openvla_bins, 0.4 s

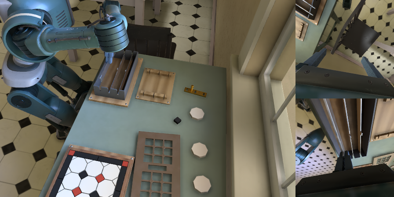R -164 -161 1102, -11 89 45, 98 17 -10, 3. L 12 -522 1235, -4 65 76, -13 -75 64, 110. Base. Camera 1658, 4 -65 -76

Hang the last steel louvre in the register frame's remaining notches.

122 130 131 128 128 128 0 128 128 128 128 128 128 255 128 128 128
